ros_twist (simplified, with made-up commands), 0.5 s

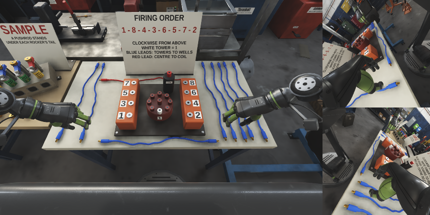R 322 -288 956, -3 2 -100, 7 100 2, 40, tips 15 19 124, 24 74 125, 6 75 125, -10 40 66, -21 39 60. L 311 321 949, 8 -5 -100, -14 99 -6, 40, tips 15 -20 124, 24 -74 125, 6 -75 125, -10 -40 66, -22 -39 60. Base. Head 0 57. Camera 91 0 1428, 54 0 -84, 0 -100 0

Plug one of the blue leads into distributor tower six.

right_twist: {linear: {x: -0.018, y: 0.019, z: -0.063}, angular: {x: -0.06, y: -0.06, z: 0.18}}
right_gripper: {position: 0.040}
right_thumb: {thumb_x: 0.000, thumb_y: 0.000, thumb_z: 0.000}
right_index: {index_x: 0.000, index_y: 0.000, index_z: 0.000}
right_middle: {middle_x: 0.000, middle_y: 0.000, middle_z: 0.000}
right_ring: {ring_x: 0.000, ring_y: 0.000, ring_z: 0.000}
right_little: {little_x: 0.000, little_y: 0.000, little_z: 0.000}
left_twist: {linear: {x: -0.013, y: 0.041, z: -0.048}, angular: {x: 0.09, y: 0.12, z: -0.19}}
left_gripper: {position: 0.040}
left_thumb: {thumb_x: 0.000, thumb_y: 0.000, thumb_z: 0.000}
left_index: {index_x: 0.000, index_y: 0.000, index_z: 0.000}
left_middle: {middle_x: 0.000, middle_y: 0.000, middle_z: 0.000}
left_ring: {ring_x: 0.000, ring_y: 0.000, ring_z: 0.000}
left_little: {little_x: 0.000, little_y: 0.000, little_z: 0.000}
cmd_vel: {linear: {x: 0.000, y: 0.000}, angular: {z: 0.000}}
head: {pan: 0.00, tilt: 0.00}
